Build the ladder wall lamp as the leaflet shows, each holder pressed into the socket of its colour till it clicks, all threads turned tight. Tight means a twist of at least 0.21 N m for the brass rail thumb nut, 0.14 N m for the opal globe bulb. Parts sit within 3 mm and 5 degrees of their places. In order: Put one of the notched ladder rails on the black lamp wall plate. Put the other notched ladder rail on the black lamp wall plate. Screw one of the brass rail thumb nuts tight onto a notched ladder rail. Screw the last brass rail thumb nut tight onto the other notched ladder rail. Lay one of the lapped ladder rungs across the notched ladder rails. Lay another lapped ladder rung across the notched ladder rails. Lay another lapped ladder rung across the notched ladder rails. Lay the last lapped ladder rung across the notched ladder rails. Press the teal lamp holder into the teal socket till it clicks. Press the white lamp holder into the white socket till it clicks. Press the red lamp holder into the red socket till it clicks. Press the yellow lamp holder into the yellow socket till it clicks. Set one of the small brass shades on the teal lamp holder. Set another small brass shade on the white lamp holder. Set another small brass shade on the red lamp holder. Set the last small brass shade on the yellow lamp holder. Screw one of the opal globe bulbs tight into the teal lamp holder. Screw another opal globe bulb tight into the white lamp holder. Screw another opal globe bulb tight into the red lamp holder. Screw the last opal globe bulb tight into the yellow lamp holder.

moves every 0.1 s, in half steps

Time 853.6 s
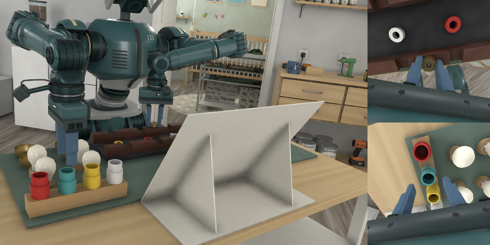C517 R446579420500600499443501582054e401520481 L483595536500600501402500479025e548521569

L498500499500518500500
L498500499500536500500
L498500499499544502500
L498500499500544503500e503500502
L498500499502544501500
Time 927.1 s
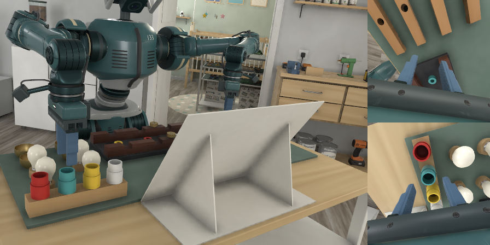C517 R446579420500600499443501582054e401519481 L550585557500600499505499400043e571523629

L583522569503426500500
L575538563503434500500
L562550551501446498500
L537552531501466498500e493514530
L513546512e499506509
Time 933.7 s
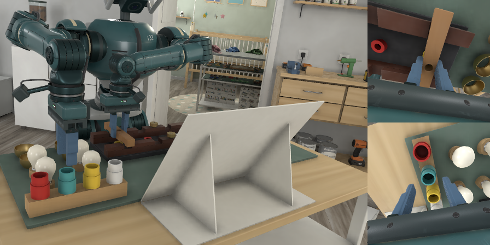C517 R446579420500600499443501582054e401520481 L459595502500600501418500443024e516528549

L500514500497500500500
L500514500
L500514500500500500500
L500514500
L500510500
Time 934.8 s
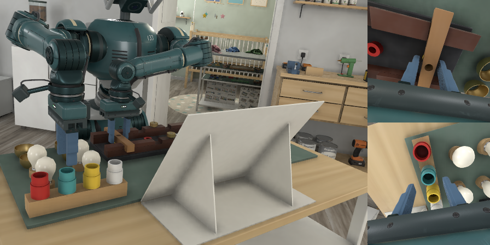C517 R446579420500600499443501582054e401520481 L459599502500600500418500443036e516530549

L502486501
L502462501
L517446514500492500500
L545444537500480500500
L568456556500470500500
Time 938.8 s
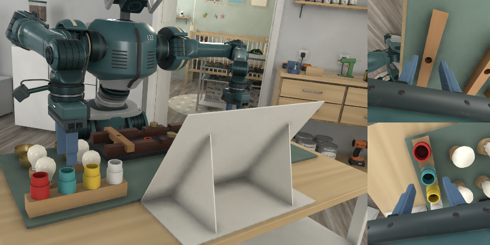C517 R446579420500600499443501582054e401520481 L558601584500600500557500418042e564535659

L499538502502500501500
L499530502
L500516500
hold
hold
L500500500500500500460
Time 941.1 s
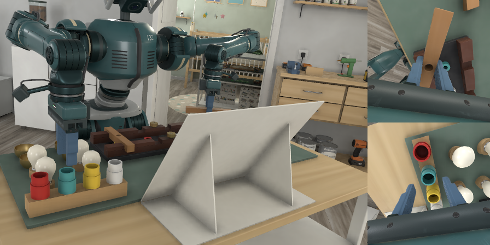C517 R446579420500600499443501582054e401520481 L529586559500600501502501400024e571521624

L417498426499548502500e482478377
L418498429499548502500e472482381
L418498429497548500500e464486388
L419500427497546500500
L417498426499548502500
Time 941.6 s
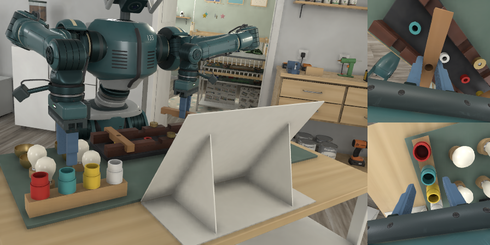C517 R446579420500600499443501582054e401520481 L506586539500600500458500409024e563516591

L420498430500546500500
L420500430500546500500
L419504427499548502500
L422512430497546500500e433514425
L430520436497540500500e433514435
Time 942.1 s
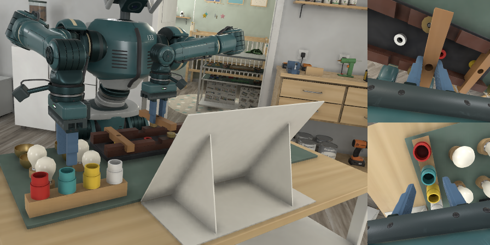C517 R446579420500600499443501582054e401519481 L484587520500600501423500436024e545519567

L457532460497526500500
L484538484500512500500
L501524496
L501510498
hold
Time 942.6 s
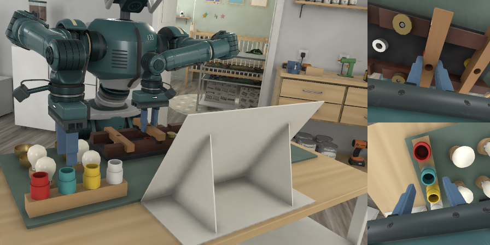C517 R446579420500600499443501582054e401519481 L481593517500600501418500443024e539523561

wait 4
L502500501
hold
hold
hold
L500502500
L500506500
L500510500
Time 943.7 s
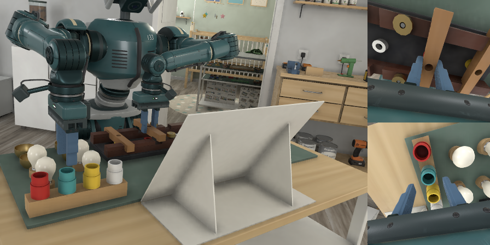C517 R446579420500600499443501582054e401519481 L481594517500600501418500443024e539523561

L500512500
L500514500
L500514500
L500516500
L500514500
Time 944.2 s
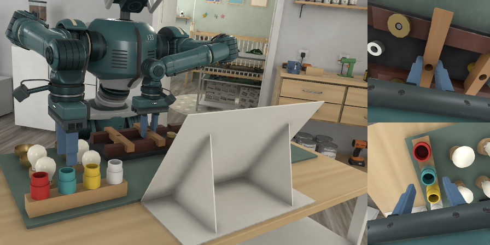C517 R446579420500600499443501582054e401519481 L481598517500600501418500443024e539525561

L500508500
hold
hold
L500502500500500500512
hold
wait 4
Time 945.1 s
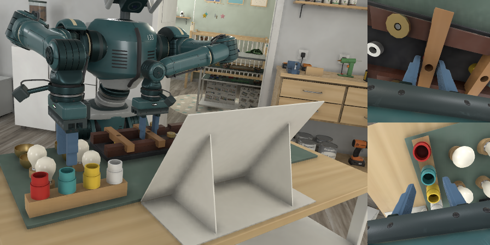C517 R446579420500600499443501582054e401519481 L481599517500600501418500443035e539526560

hold
hold
L500486500
L502460501
L521444508500490500500
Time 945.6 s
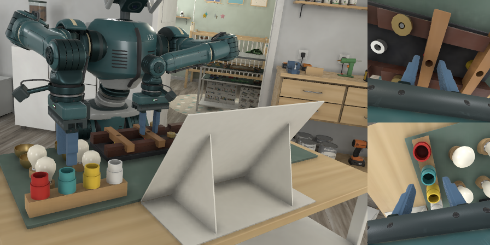C517 R446579420500600499443501582054e401519481 L481593517500600500418500442036e539524561

L554444524500474500500
L582458534500462500500
L597476540500456500500
L600492542500454500506e565486581
L603500544500452500500
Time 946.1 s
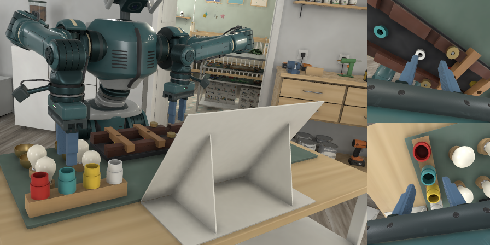C517 R446579420500600499443500582054e401520481 L505586527500600500446500416042e555518578

L602502543500452500500
L602502543501452498500
L602502543503454500500
L603502544500452500500e532504586
L603502544500452500500e526504587
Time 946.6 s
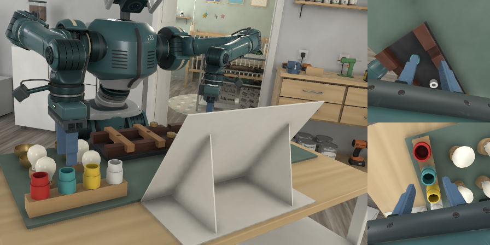C517 R446579420500600499443501582054e401520481 L533586539500600500489500401042e567519602

L603502544501452498500e519508580
L603502542501452498500e514512576
L602504543500452500500e509512573
L602504543500452500500
L602508543501454498500
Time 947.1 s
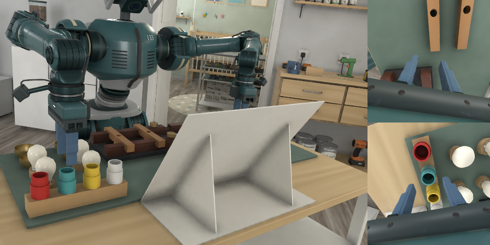C517 R446579420500600499443501582054e401520481 L560587551500600500533500406042e571522623

L596520541501456498500
L588538538500460500500
L565548526500470500500
L532550513501484498500
L510538503
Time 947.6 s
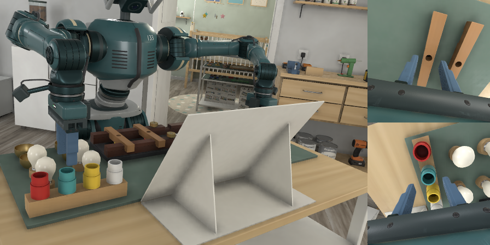C517 R446579420500600499443501582054e401520481 L577598558500600501558501418042e571528631

L501516498
hold
hold
hold
hold
L500516500
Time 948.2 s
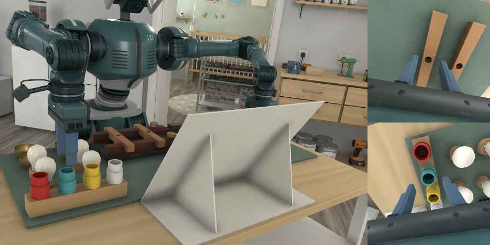C517 R446579420500600499443501582054e401520481 L577599558500600501557500418042e572529631

L499532502
L499538502
L498532499e501502496
L498518499
L500504500
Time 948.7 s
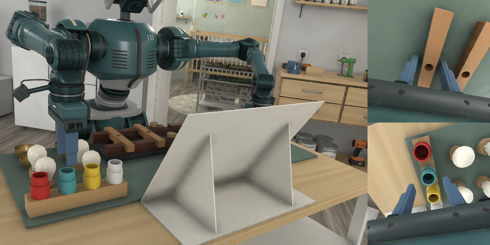C517 R446579420500600499443501582054e401520481 L577607558500600501557500418042e572530629

hold
L500500500500500500460
L500500500500500500460
L500500500500500500461
hold
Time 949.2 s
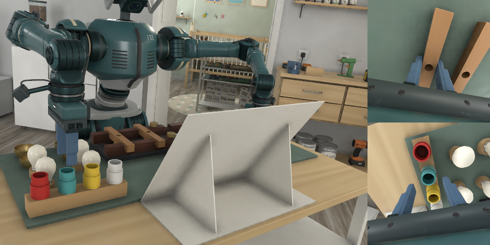C517 R446579420500600499443501582054e401520481 L577607558500600501557500418024e572530630

hold
hold
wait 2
L496468499500504500500
L488436496500508500500
L467420488500520500500
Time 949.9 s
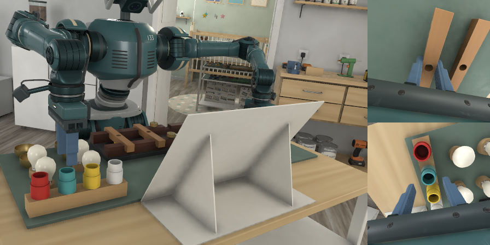C517 R446579420500600499443500582054e401520481 L576600558501600500555500416024e572528631

L445424480502532501500
L427440475502542501500
L418462471500548500500e499478467
L412480469499552502500e497478456
L412492469500552503500e498486452
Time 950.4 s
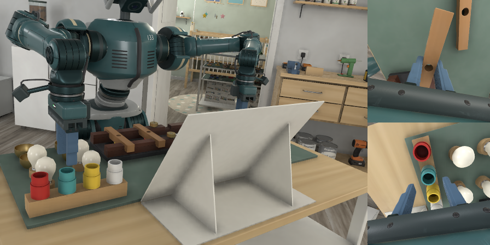C517 R446579420500600499443501582054e401520481 L556586551500600500518500402024e571522624

L412498469500554500500e495488445
L413500470500552500500e493490441
L412498469499552502500e490488439
L412498469499552502500
L412498469500554500500
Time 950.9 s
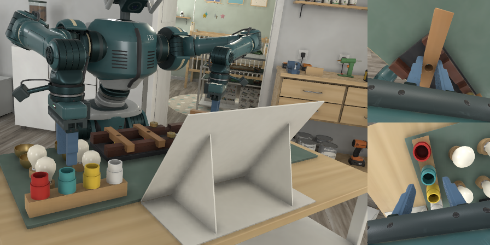C517 R446579420500600499443501582054e401520481 L532586542500600500468500405024e569519607

L413498470500552500500
L413500470499552502500
L413504470499552502500
L416512470500550500500e463498424
L422520471500546500500e463500432
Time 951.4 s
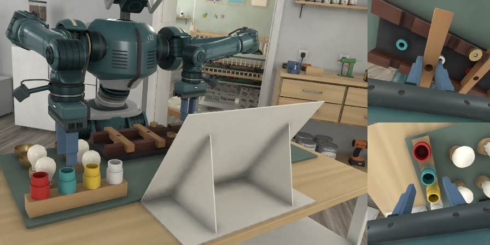C517 R446579420500600499443501582054e401519481 L509587534500600500427500432024e561518587

L450530481500530500500
L479536492499512502500
L496524499
L500508500500500500500
hold
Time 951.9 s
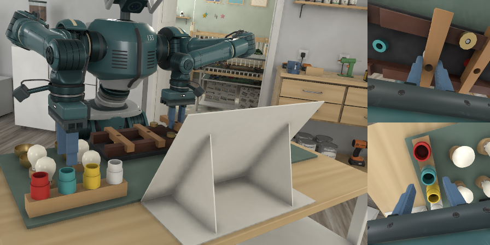C517 R446579420500600499443501582054e401520481 L502593532499600500418500443024e557521580

hold
L502504501
L502506501
L500510500
L500512500
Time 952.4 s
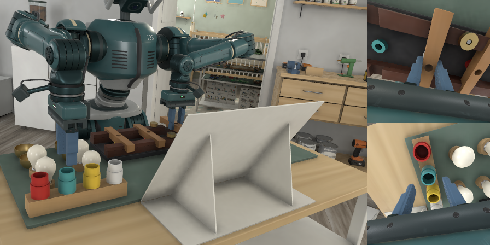C517 R446579420500600499443501582054e401520481 L502595532500600501418500443024e557522580

L500514500
L500514500
L500516500
L500514500
L501508498
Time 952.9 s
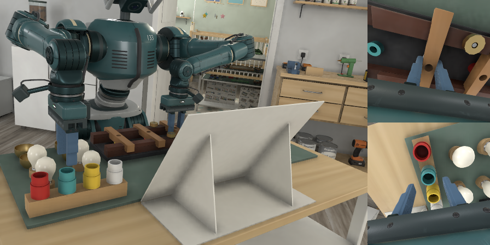C517 R446579420500600499443501582054e401520481 L502599532500600501418500443024e557524579

hold
hold
L500502500500500500512
hold
hold
hold
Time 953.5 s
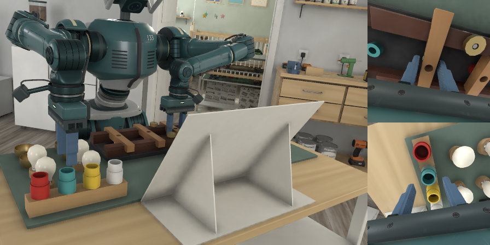C517 R446579420500600499443501582054e401520481 L502599532500600500418500443036e557524579

L500486500
L500462500
L513440502500494500500
L537426507500480500500
L566436510500466500500
